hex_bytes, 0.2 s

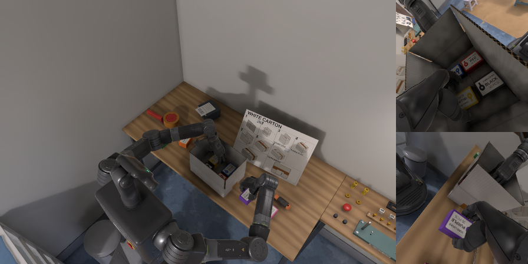R 220 1385 676, 10 99 -10, -70 14 70, 50, tips 15 13 124, 21 78 126, 3 78 125, -12 77 122, -28 90 109. L 44 1376 907, -19 97 18, -70 -26 67, 76, tips 15 -1 124, 21 -92 126, 4 -92 125, -13 -93 121, -27 -94 107. Base. Camera 2273, -3 78 62, 100 3 0

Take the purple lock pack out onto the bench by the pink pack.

800835946800800800A208008008008008008008008008008008008008008008007D87C29527FE80D7F438B8007EB80080080E80080081480080081480080080E806800800800
